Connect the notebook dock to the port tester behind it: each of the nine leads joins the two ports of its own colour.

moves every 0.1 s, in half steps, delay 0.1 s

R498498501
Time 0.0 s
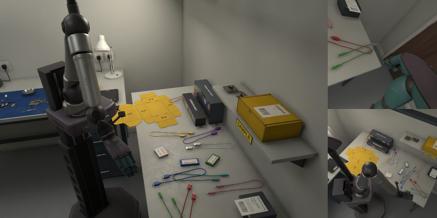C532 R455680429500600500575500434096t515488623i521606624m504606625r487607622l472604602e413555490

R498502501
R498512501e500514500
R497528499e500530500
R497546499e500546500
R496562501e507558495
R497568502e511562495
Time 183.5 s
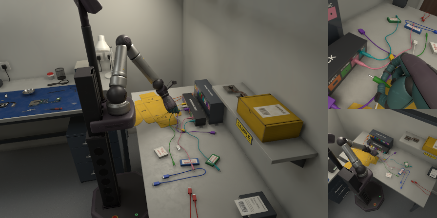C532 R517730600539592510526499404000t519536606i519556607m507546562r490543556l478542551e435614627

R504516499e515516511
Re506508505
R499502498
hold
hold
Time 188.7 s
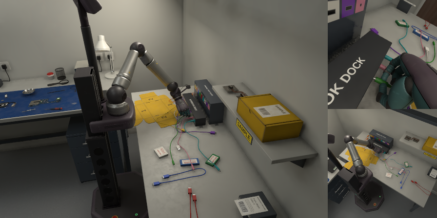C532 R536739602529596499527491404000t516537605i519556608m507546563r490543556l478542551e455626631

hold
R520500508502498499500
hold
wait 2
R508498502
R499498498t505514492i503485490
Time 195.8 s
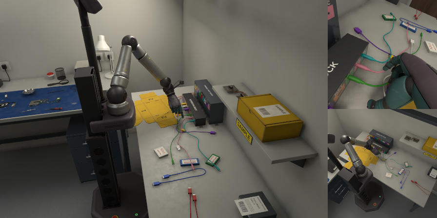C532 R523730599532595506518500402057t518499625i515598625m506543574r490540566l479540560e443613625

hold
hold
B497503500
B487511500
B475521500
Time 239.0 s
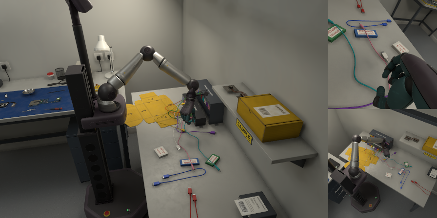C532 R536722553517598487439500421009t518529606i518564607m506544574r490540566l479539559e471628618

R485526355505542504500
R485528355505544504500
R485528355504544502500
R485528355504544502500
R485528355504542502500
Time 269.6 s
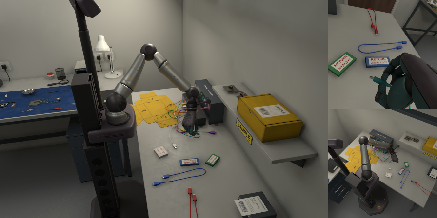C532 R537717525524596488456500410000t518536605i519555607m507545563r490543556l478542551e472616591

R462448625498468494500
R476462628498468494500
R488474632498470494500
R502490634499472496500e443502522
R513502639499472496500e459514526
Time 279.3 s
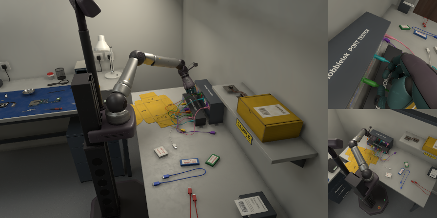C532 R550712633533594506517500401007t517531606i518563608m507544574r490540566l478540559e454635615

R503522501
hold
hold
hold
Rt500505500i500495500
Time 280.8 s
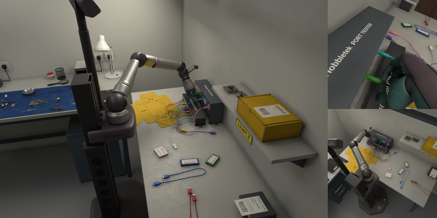C532 R551717634533594506517500401000t518537605i519553607m507544572r490540564l479540558e455637615

R502498499m500500497r500500497l501500498
R504498499m500500497l501501498
R510498500m500500497r500500497l500501498
R517498503m500500497r500500497l500500498
R522498504
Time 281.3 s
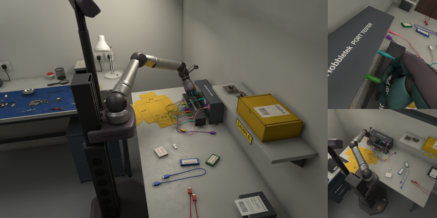C532 R551717634532594506517500401000t518538605i519552607m507544567r490540560l479541554e456638615

R528498505500498500500t503518489m500500497r500501498l500501498
R531498506
R533498506
R533498506m500501498r499501499l500501498
hold
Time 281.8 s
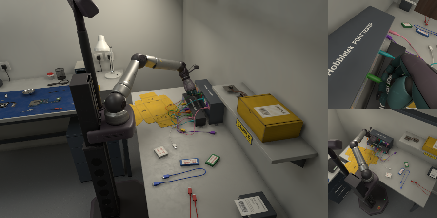C532 R551717634532595506517500401000t517539605i519554607m507544564r490541558l478541552e457639615

hold
Rr500501499
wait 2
R528496505
R521496502
R514496503
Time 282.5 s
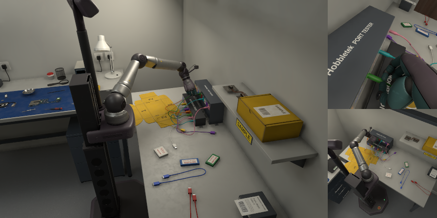C532 R551717634532595506517500401000t517539605i519554607m507545563r490542556l478542550e458640615

R506496498
R501496497
R496496498t503516490i504482489r500501500
Rt502511493i503487493m500500503r500500502l500499501
R498498497t501502498i501498498m499499506r500498506l501497504
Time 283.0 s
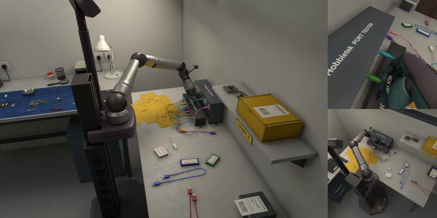C532 R551717634533594506518500402000t517539605i519553607m507545563r490543556l478542550e456638616

Rt500495500i499506500m499499510r500498505l501497509
Rt500495501i499508500r500499507
Rt500495501i499507500m500500505
R496496498i499503501m500500502r500500504
R496490498t500499500
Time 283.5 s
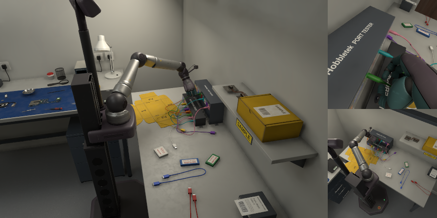C532 R551717634532594506518500402004t518533606i518561607m506544573r490541565l479539559e455637615

R493482497i500499500m500500501
R485470496t500501500
R473460492
R454454490
R439456486
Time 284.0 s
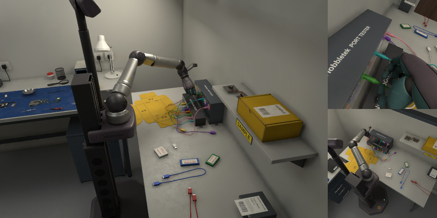C532 R548712634532594506518500402004t518533606i518561608m506543574r490540566l479539560e453635615

R440464487
R450474488
R470486492
R484494494
hold
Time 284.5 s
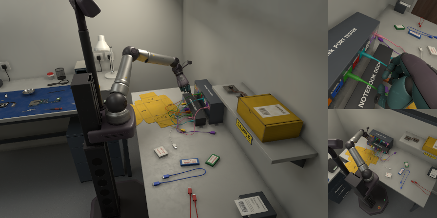C532 R539707632532594506518500402004t518534606i518561608m506543574r490540566l479539560e445627613

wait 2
Rt500499501i500501502
Rt500493509i498510511
Rt500476517i497526517
Rt501462516i497536513
Rt500464508i500530505
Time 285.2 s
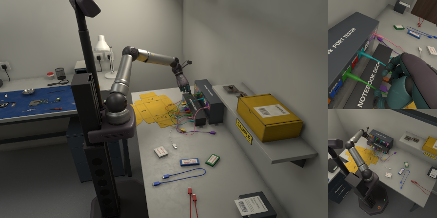C532 R539707632532594506518500402028t518519620i515580623m506543574r490540566l479539560e444627613

Rt497477500i500518499
Ri501507498
Rt498497499
hold
R497496492
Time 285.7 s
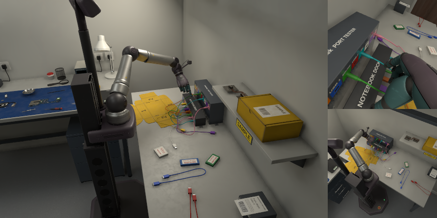C532 R539707632532594506518500402070t515488623i515602625m506543574r490540566l479539560e444627613

R495496482500498500500
R492496460501494497500t500502500i500502499
R486494434501488497500
R482494406501482494500t500504501i499500500
R476492380503478493500
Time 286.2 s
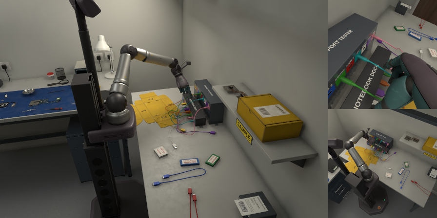C532 R538706626533594507522500402066t515490623i516599626m506543574r490540566l479539560e442623611

R472492364502474492500t500506502i500501500
R471492355503472491500t499510502i500495501m500500499r500500499l500500499
R471492352502472492500t499505500i500497500m500501500r500499500l500501500
R471492352503472491500i500498499m500500501r500499500l500500501
R471492352503472493500t500500499i500498499m500500501r500500501l500500501
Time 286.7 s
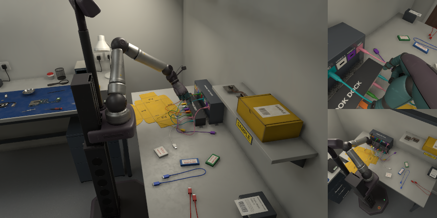C532 R533705600536592515539500408056t515499625i515596626m506544574r490540566l479539559e432610601

R470492351504472492500t500502500i500497500
R470494351504472492500t500504501i500495501m500500499r500501499l500500499
R470494351504472492500t500504500i500496500r500500499
R470494353504474492500i500497500
R471494355504474492500t500501499i500498499
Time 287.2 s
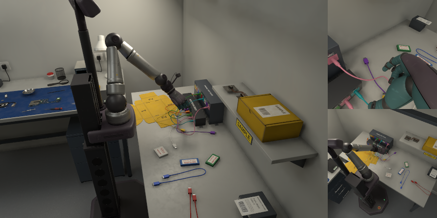C532 R528703572537590525556500417050t515503625i515591626m506544574r490540566l478539559e427600590

R473496354505474494500t500502500i500496500r500500501e541474460
R475500354505472494500t500504500i500496500e569476455
R480506358505472494500t500504500i500495500e597484460
R484512368505474494500t500503500i500496500e619496462
R490516376504476495500t500503500i500495500e638510464
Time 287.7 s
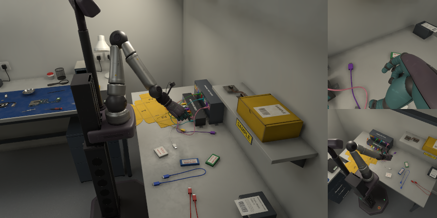C532 R524703544535587534570500429043t515507625i515585625m506544574r490540566l478539559e436595581

R493522381504476495500t500503500e666536473
R497526379505476497500t500503500i500496500e691562471
R498532373505476497500t500503500e706584451
R499534367506474498500t500503500i500497500e700586409
R497538361506474498500t500504500e678582371
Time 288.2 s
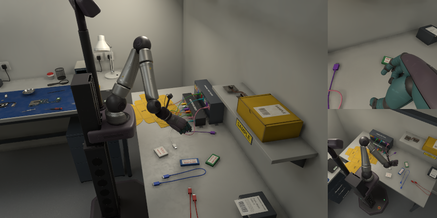C532 R523708521531585542581499441036t515511625i515579625m506544574r490540566l478539559e468602575

R498538356506472498500t500504500i500497500e650580341
R497538354505472497500t500504500e621580330
R496538352505472497500t500504500i500497500e594582326
R497538354505472497500t500504500i500497500e571582328
R497538354506472498500t500502500i500497500e550584332
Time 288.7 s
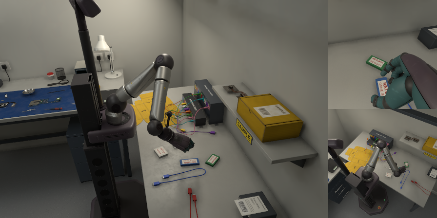C532 R524715494523584550591500458028t515516625i515576626m506544574r490540566l478539559e497618548

R498538356506472498500t500507499i500492499m500500499r500500498l501500499e533586339
R498538356506474498500t500503499i500497499m500500501r500500499l501500500e516588343
R499538357505474497500t500507499i500493499m500500499r500500498l500500499e502586351
R499538357505474497500t500501500i500499500m500500501r500500501l500500501e489590353
R500538359505472497500t500505500i500495500m500500499r500500499l500500499
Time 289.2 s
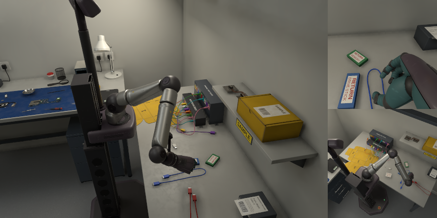C532 R524723466514581557597500476018t515523624i515568625m506543573r490540565l479539558e504635516

R499538360504472499500t500500501i500500501m500500501r500500501l500500501
R500536369504474499500t500505499i500495499m500500499r500500499l500500499
R501532381504476499500t500501500i500499500m500500501r500500501l500500501
R500524405502482499500t500506499i500494499m500500499r500501499l500500499
R501516431501486497500t500501500i500499500m500500501r500500501l500500501
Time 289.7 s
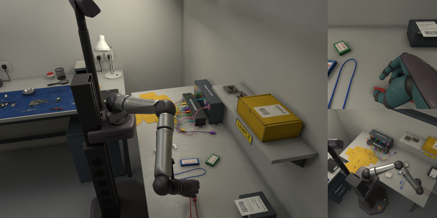C532 R524730440503579562600501494013t515527624i516565625m506543573r490540565l479539559e497653489

R501508458t501507499i501493499m500500498r500500498l500500499
R498504480499496498500t500497501i500504501m500500501r500500501l500500501
Ri499505501
hold
hold
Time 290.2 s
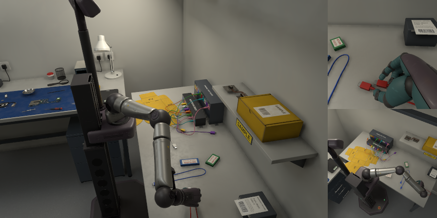C532 R524732432500579562600500499013t515527624i516566625m506543574r490540566l478539559e491661479

hold
hold
R499498503
R499498506
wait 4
R496504512
R497510524500502500500
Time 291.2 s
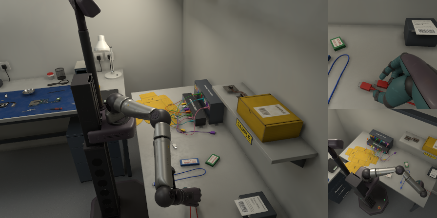C532 R524732433501579562600500499014t515526624i515567625m506543574r490540566l478539559e491660480

R498520540
R500528549500504500500
R501534543
R499536530
R499532516500502500500
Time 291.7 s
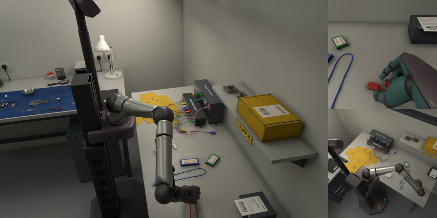C532 R524736439502579562600500497014t515526624i515567625m506543574r490540566l478539559e495659484

R498524508
hold
hold
hold
Rt499506500i500495500
hold
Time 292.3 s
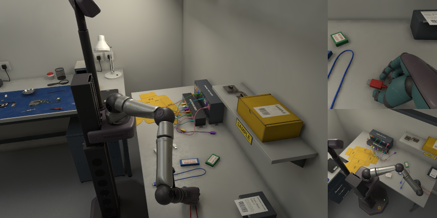C532 R524741441502579562600500496014t516526624i515567625m506543574r490540566l478539559e496661485

Ri500495500
Rt499505500i500494500
Rt499505500i501495500
Rt499503500i501494500
Rt500506498i501494498
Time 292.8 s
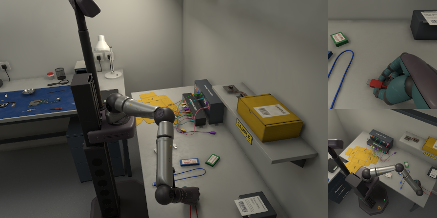C532 R524741441502579562600500496006t516532625i515561626m506543574r490540566l478539559e496661485

Rt500512496i502488496m500500497r500500497l501500498
Rt500517494i502484493
Ri502485494m500500497r500500497l501501497
R498498501t500517494i502484494m500500497r500500497
R498494501m500500497r500500497l501500498
